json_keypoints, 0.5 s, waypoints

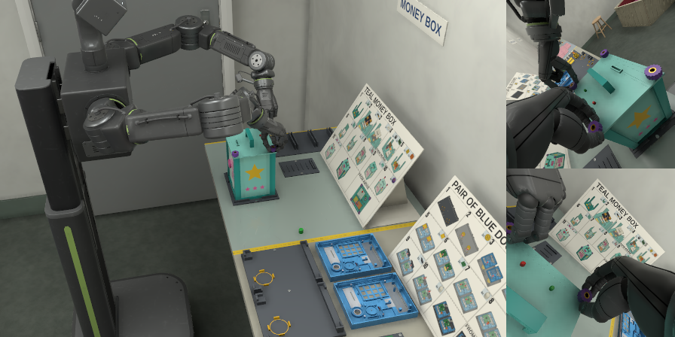R 532 -74 187, 0 0 -100, 100 4 0, 13, tips 11 26 104, 20 52 105, 5 50 104, -8 33 50, -18 33 45. L 531 67 187, 1 1 -100, 8 100 1, 13, tips 14 -26 104, 20 -52 105, 5 -51 105, -8 -34 50, -18 -33 45. Base. Camera 198 -1426 1092, 16 80 -58, 98 -21 -2
{"right": {"points": [532.7, -74.3, 306.8, 516.2, -74.6, 186.8, 548.7, -73.4, 186.7], "thumb": [10.9, 25.6, 104.1], "index": [19.9, 52.0, 105.3], "middle": [5.3, 49.6, 104.2], "ring": [-7.9, 33.3, 50.3], "little": [-17.7, 33.1, 45.3]}, "left": {"points": [530.2, 65.2, 307.2, 532.2, 83.1, 187.4, 529.7, 50.2, 187.0], "thumb": [14.4, -25.9, 104.0], "index": [19.8, -51.6, 105.2], "middle": [5.0, -51.5, 104.7], "ring": [-8.1, -33.7, 49.8], "little": [-17.5, -32.7, 45.0]}, "base": [0.0, 0.0, 0.000]}

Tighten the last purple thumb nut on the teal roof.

{"right": {"points": [532.8, -73.3, 308.3, 522.9, -72.2, 188.3, 543.0, -74.6, 188.3], "thumb": [15.9, 40.5, 100.1], "index": [18.3, 43.1, 102.4], "middle": [4.6, 45.9, 102.4], "ring": [-7.9, 33.8, 48.4], "little": [-17.9, 34.5, 43.5]}, "left": {"points": [530.3, 66.1, 308.8, 533.0, 75.9, 188.9, 528.5, 56.4, 188.8], "thumb": [13.0, -38.7, 99.9], "index": [18.7, -43.8, 103.1], "middle": [4.6, -46.0, 102.3], "ring": [-8.1, -34.2, 48.2], "little": [-17.5, -33.7, 43.7]}, "base": [0.1, 0.0, 0.000]}
